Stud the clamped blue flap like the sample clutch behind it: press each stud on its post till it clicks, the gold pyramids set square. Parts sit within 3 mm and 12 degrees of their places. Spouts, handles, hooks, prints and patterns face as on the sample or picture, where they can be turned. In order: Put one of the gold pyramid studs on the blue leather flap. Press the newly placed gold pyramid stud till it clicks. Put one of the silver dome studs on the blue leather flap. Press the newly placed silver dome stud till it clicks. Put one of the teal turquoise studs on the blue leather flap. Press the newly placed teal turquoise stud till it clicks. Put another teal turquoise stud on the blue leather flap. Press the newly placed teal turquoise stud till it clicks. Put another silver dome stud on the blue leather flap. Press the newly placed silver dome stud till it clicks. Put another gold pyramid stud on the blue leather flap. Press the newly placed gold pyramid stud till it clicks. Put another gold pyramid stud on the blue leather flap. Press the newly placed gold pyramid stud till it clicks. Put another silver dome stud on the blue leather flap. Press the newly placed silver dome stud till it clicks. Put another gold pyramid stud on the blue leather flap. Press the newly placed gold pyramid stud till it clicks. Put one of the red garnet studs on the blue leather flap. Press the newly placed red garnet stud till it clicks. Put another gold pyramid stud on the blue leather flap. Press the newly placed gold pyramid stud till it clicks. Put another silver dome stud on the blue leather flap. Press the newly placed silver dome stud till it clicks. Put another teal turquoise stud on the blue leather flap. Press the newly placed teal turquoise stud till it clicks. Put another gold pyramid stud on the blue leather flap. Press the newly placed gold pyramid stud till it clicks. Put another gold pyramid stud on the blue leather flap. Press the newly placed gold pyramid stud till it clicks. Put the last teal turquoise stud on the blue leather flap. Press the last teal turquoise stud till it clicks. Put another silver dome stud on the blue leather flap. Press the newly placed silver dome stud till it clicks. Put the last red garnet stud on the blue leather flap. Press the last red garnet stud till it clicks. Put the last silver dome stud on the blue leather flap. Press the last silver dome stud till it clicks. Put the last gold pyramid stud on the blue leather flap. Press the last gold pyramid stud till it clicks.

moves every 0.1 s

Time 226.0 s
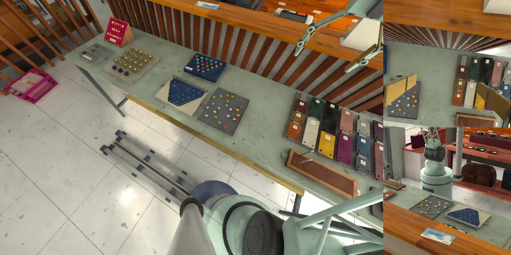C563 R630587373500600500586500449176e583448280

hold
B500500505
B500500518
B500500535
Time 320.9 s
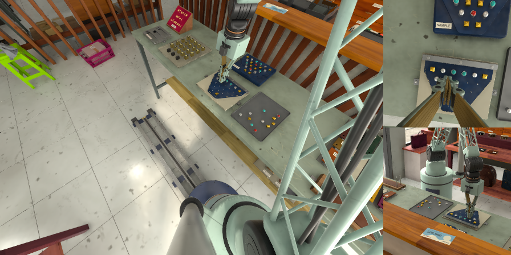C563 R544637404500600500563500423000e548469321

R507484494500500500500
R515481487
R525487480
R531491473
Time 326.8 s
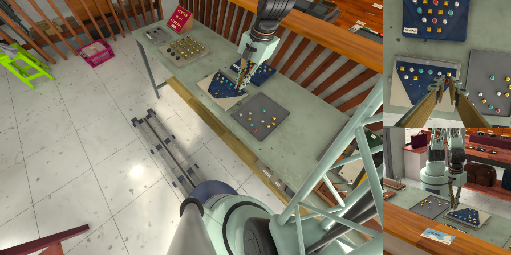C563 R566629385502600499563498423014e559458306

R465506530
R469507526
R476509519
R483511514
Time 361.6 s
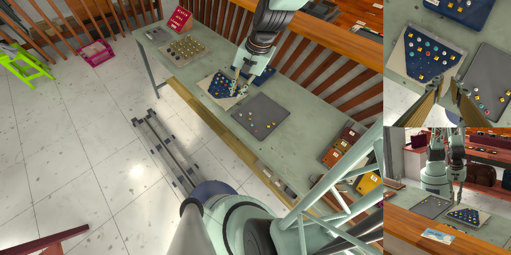C563 R559630367499600502587502451022e556451295

R528500455498488499500
R528502457498488499500
R525504460498488498500
R522507466498488498500
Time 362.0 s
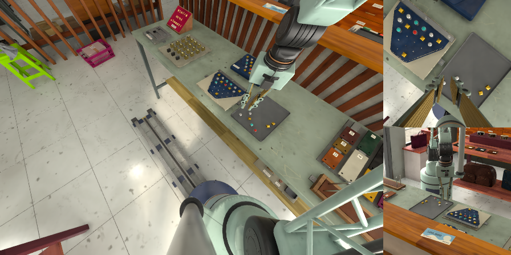C563 R571631349499600502595501468022e562447285

R517510474498490499500
R513512481498492499500
R507512491498495498500
R502509498
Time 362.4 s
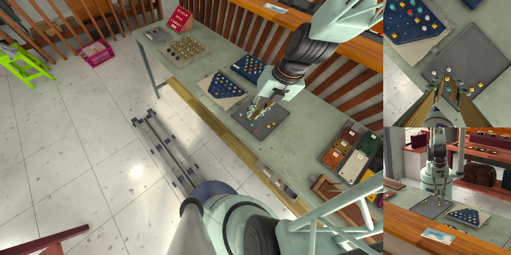C563 R576635340499600501598501480022e566447285

R499505500
hold
R500500500500500500500
hold
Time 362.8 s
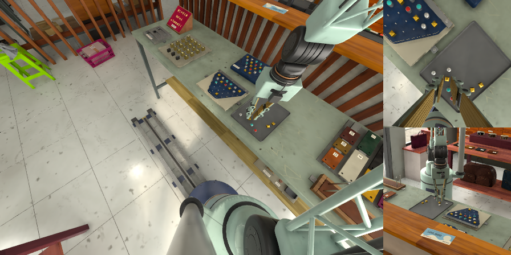C563 R577637340500600500598500481022e566448286

hold
R500506500
R500512500
R500512500
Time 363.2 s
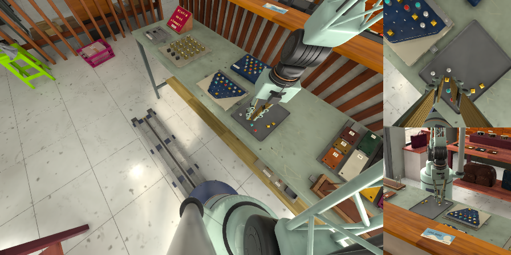C563 R577640340500600500598500481022e566449289

R500508500
R500505500
R500504500
hold
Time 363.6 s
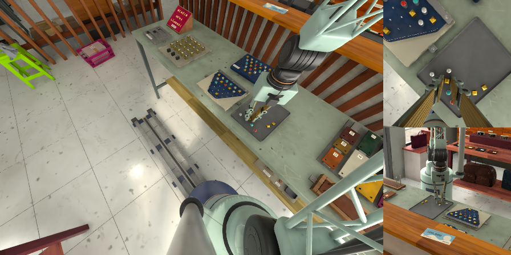C563 R577642340500600500598500481022e567451292

hold
hold
R500500501500500500478
hold
hold
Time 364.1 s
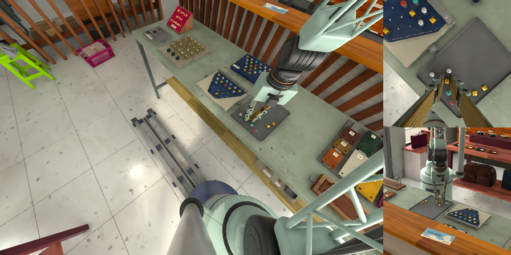C563 R577642340500600500598500481022e567451292

hold
hold
hold
hold
hold
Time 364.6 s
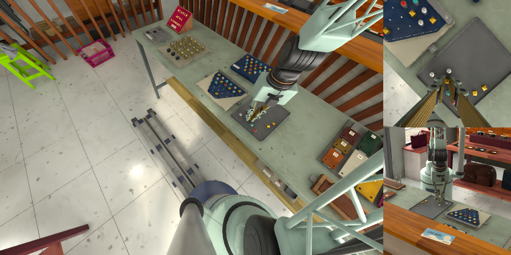C563 R577642340500600500598500481013e567451292

R500490500
R499480501500501500500
R494476508500504500500
R489479519500508500500
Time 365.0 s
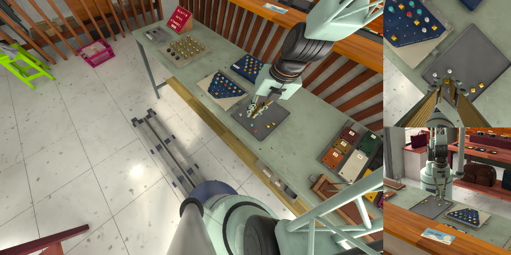C563 R575634343500600501597500476013e565447286

R481484530499511500500
R476488539499513501500
R473494545500514501500
R472498547501514501500
